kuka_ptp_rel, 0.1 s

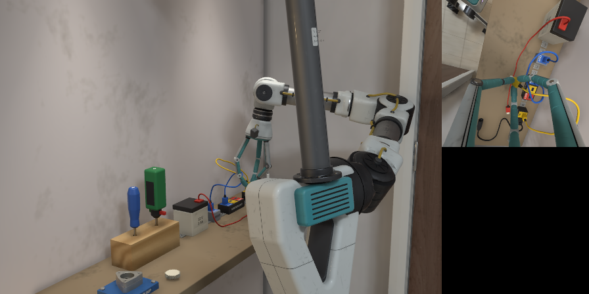R joints 132 67 -108 108 109 -88 36, 583 -350 110, 9 16 -98, 99 7 10, 11, tips 0 -9 198, 11 5 198, -14 4 199. Torso joints 230. Base. Camera -611 755 590, 75 -62 -22, -64 -77 -2

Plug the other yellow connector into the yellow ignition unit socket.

PTP_REL {A1 -0.59, A2 1.95, A3 0.32, A4 1.51, A5 -2.40, A6 3.02, A7 -0.98}
GRIP(0.0)
